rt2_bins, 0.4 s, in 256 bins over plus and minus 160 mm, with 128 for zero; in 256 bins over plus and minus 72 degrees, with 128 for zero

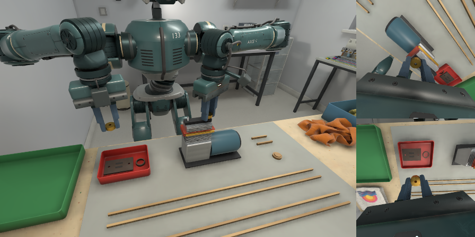R 481 -196 1018, -1 1 -100, -19 98 2, 23. L 452 90 989, 0 0 -100, 52 -86 0, 26. Base. Camera 869 -106 1279, -81 19 -56, 23 97 0

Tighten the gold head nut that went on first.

0 128 128 128 128 128 128 224 128 128 128 128 128 118 223 128 128 128
